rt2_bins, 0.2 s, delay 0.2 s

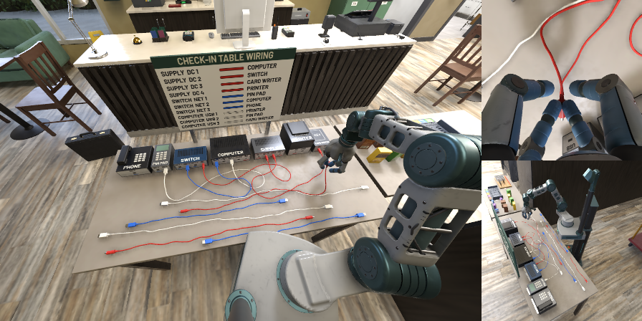R 533 -94 104, 3 -1 -100, 85 53 2, 23, tips 0 -28 157, 28 0 157, 0 14 159, -13 0 159. Base. Head 16 54. Camera 11 184 721, 57 16 -81, 28 -96 0

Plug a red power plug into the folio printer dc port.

0 132 154 112 128 127 168 243 128 128 128 128 128 128 128 128 128 128 128 128 128 128 128 128 128
